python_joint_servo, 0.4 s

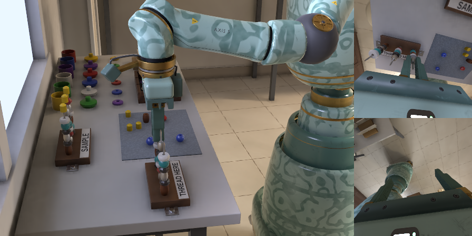R joints 2 120 20 136 -88 90 -157, 334 -307 276, 0 0 -100, 0 -100 0, 110. L joints 54 54 -27 69 102 -126 48, 521 526 94, 1 0 -100, 12 -99 0, 12. Torso joints 282. Camera 501 1329 520, -2 -90 -44, -100 2 -1
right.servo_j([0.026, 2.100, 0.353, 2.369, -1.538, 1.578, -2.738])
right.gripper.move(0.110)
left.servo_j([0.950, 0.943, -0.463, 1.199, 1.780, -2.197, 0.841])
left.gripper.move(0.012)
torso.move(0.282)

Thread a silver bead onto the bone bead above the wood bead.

left.servo_j([0.946, 0.938, -0.462, 1.193, 1.768, -2.186, 0.832])
left.gripper.move(0.028)
